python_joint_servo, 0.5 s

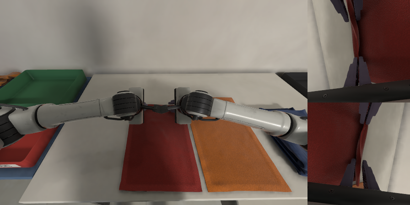R joints 63 36 -78 114 -149 76 165, 549 -84 848, 65 15 -75, 75 1 66, 20. L joints 68 28 -84 110 -149 78 171, 548 45 847, 65 -13 -75, -76 -1 -65, 4. Torso joints 314. Base. Head 0 46. Camera 151 0 1285, 70 0 -72, 0 -100 0
right.servo_j([1.098, 0.624, -1.356, 1.992, -2.600, 1.324, 2.871])
right.gripper.move(0.020)
left.servo_j([1.183, 0.495, -1.458, 1.925, -2.599, 1.367, 2.991])
left.gripper.move(0.004)
torso.move(0.314)
base.move(0.000, 0.000, 0.000)
head.move(0.001, 0.799)

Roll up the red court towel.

right.servo_j([1.110, 0.633, -1.334, 1.998, -2.532, 1.339, 2.850])
left.servo_j([1.197, 0.500, -1.434, 1.929, -2.531, 1.383, 2.963])
left.gripper.move(0.020)
head.move(0.001, 0.798)
